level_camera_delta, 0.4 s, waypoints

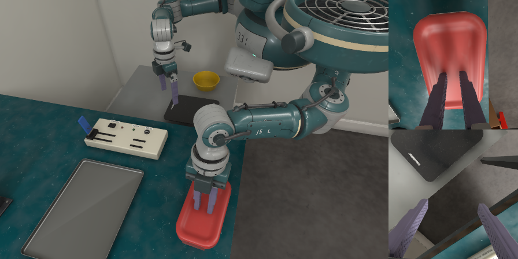R -97 548 665, 0 100 0, 52 0 -86, 80. L 14 523 238, -6 98 -16, 95 0 -32, 19. Camera 600, -1 74 67, 100 2 0

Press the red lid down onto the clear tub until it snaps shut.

R501500502500500500500 L529466528500500500540
